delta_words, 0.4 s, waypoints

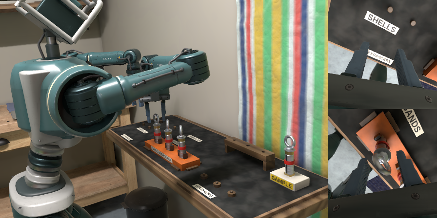R -57 351 1202, 0 100 0, 99 0 11, 45. L -144 340 1427, 1 100 0, 68 -1 -73, 42. Base. Camera 484, -2 25 97, 100 8 0

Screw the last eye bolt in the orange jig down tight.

R right 0 tipaway 0 close 38 L right 0 B500500500
